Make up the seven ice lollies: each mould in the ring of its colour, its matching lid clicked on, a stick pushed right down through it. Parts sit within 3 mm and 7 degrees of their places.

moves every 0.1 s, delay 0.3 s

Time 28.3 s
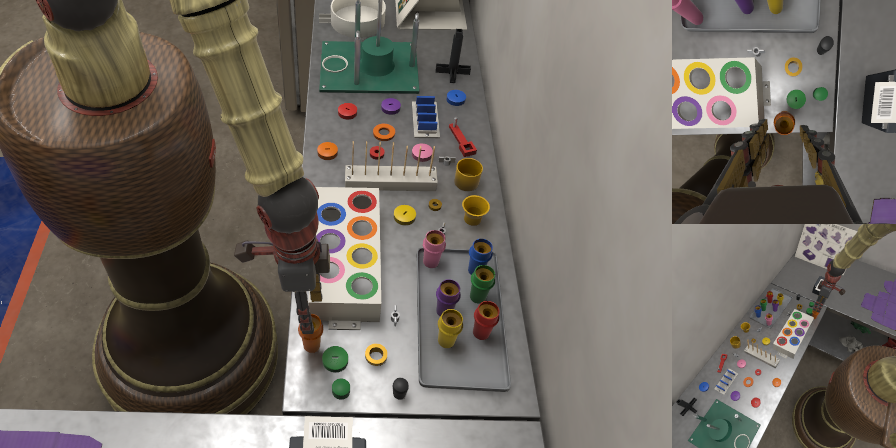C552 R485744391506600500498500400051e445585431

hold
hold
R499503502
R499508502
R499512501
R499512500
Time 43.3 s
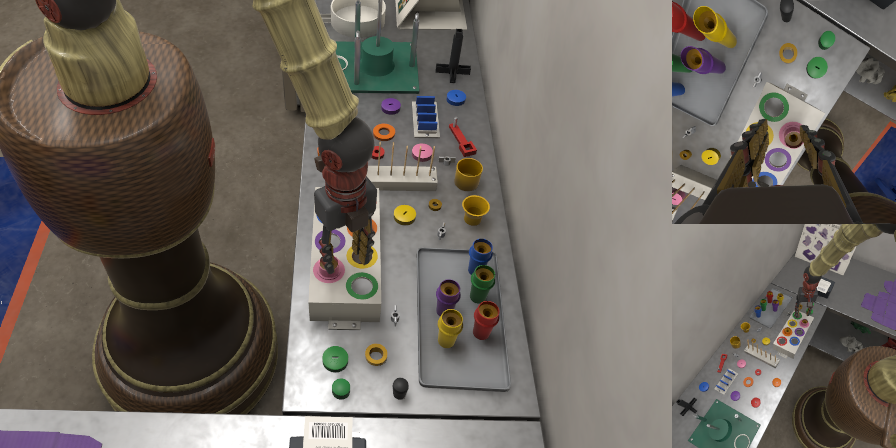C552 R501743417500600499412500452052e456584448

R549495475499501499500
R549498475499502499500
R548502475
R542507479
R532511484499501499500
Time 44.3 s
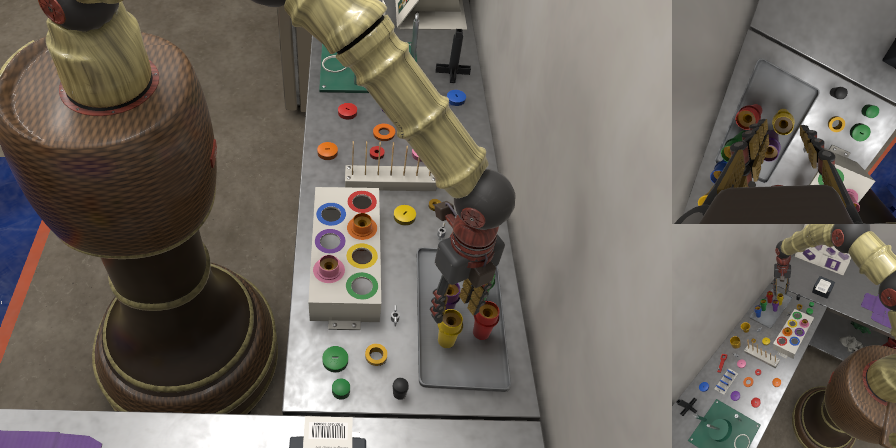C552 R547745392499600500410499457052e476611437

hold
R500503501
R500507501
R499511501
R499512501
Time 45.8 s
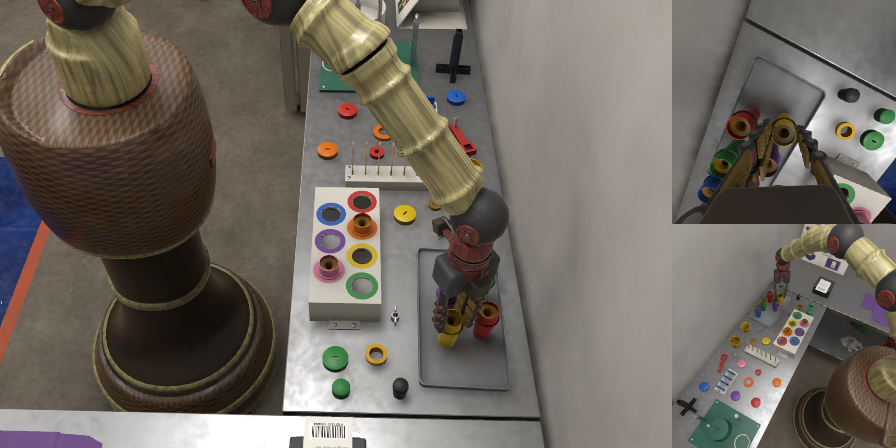C552 R547754392500600500410500457037e478618436

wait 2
R499492501
R499485501
R498471502
R496460504
R493450507
R487449512
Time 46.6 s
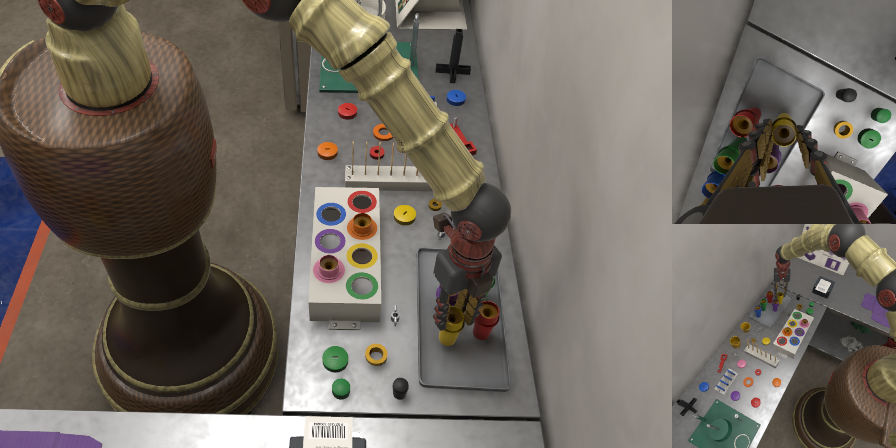C552 R547750392500600500410500457037e477616436

R479459519
R472472526
R465488533
R462497536
R460503539
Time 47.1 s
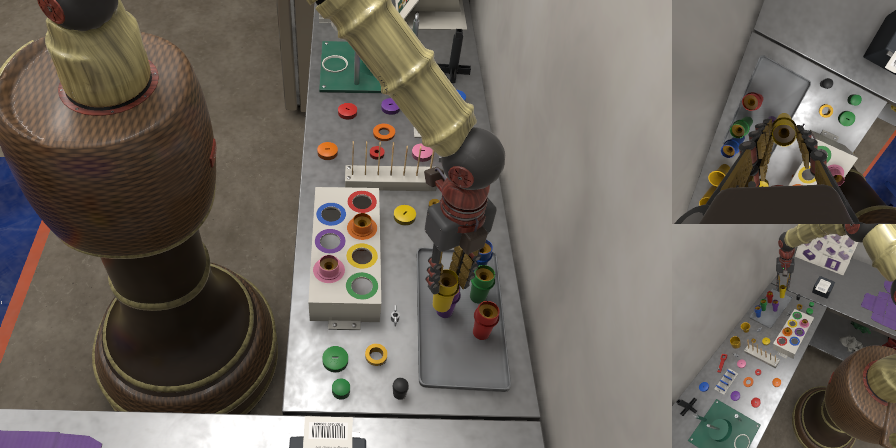C552 R543730397501600499410500457037e470597442

R460503539
R460504538
R462506535
R468509530
R475510524
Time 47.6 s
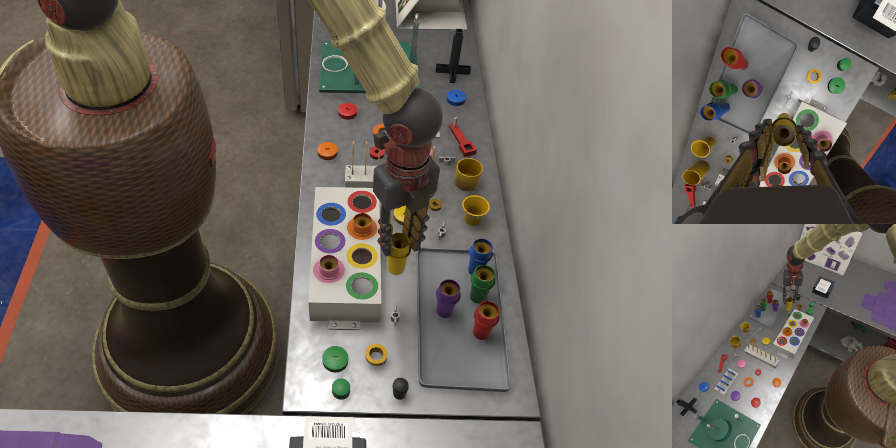C552 R522729417500600499410500457037e460583452

R485510514
R494508506
R498505502
hold
hold
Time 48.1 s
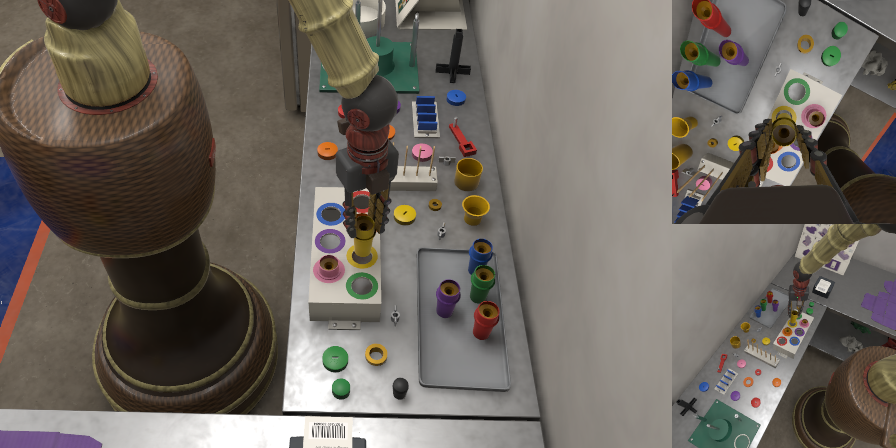C552 R510734429500600500410500457037e456579457

hold
hold
R499502501
R499506501
R499512501
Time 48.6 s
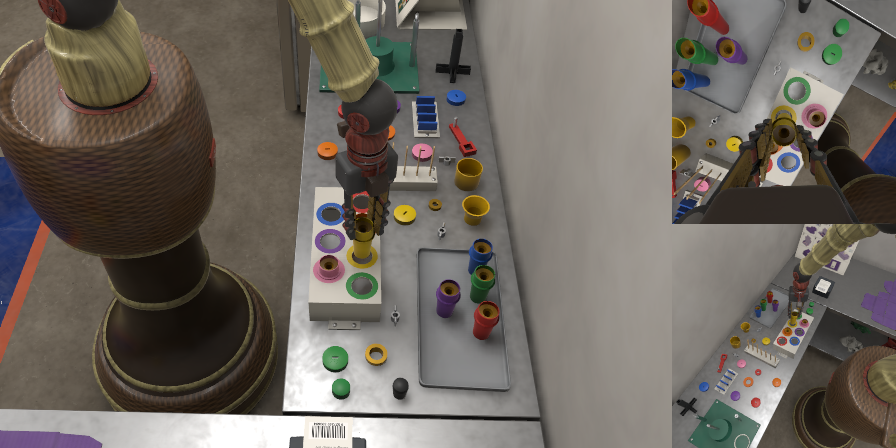C552 R509736430500600500410500457037e457580457

R499517501
R499522501
R499523501
R499521501
R498517501
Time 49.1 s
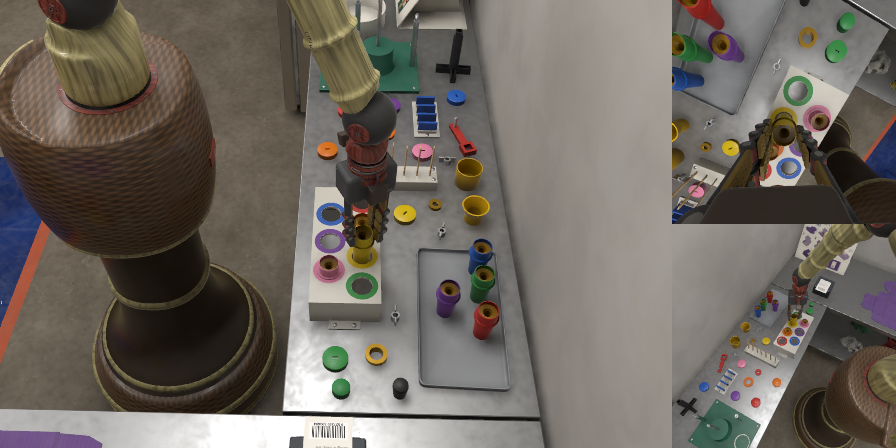C552 R509742430499600500410500457037e459583456

R498512501
R499507501
R499503501
hold
hold
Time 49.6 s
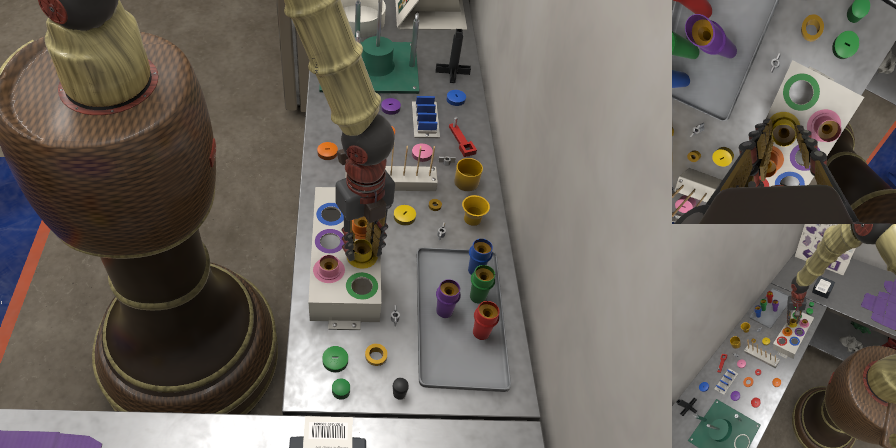C552 R509752430500600500410500457037e464591453

R499499501500500500514
hold
hold
hold
hold
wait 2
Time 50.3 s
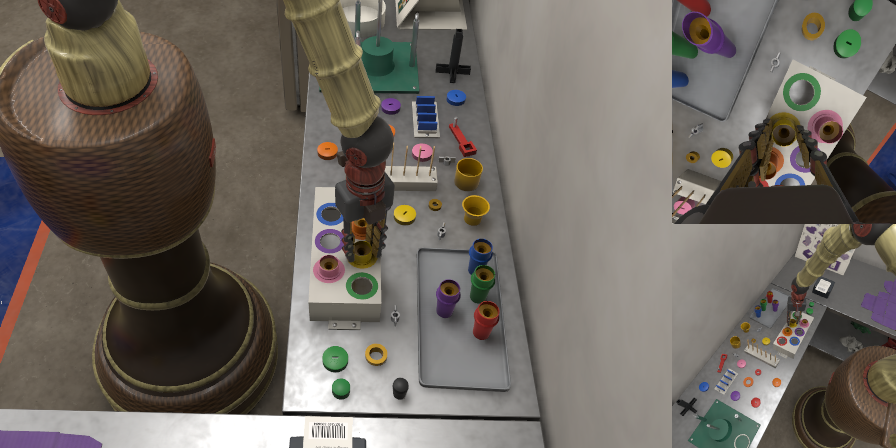C552 R509753430500600500410500457038e465592453

hold
R499492501
R500485500
R506477497
R513474493
R528476486
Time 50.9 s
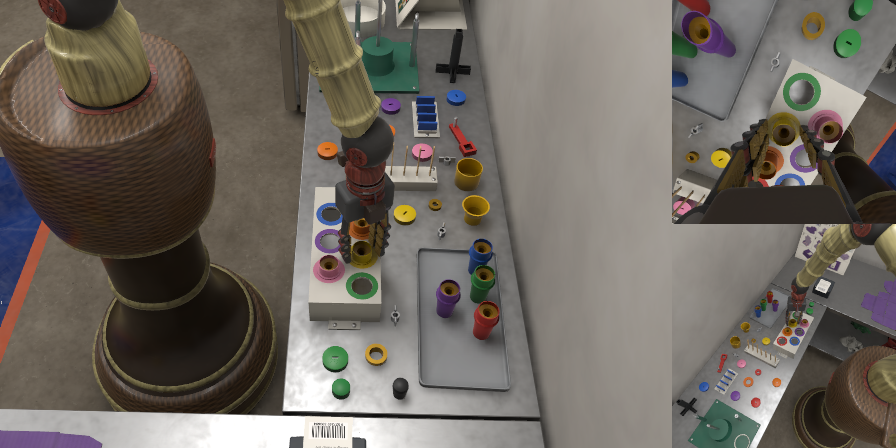C552 R509753430500600500410500457051e464591453

R539484480
R546491476
R547496475
R546498475
R544500476
